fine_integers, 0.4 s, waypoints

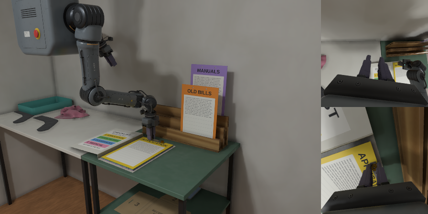R 392 -270 30, 1 0 -100, 100 -10 1, 16. L 451 87 426, 46 -18 -87, -20 -98 10, 24. Base. Camera -675 -1194 595, 75 60 -26, 62 -78 -1
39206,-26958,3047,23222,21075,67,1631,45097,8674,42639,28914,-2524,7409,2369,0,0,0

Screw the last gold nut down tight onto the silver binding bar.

39123,-26968,3657,23156,21140,81,3131,45105,8683,42646,28917,-2522,7407,2369,0,-19,-2
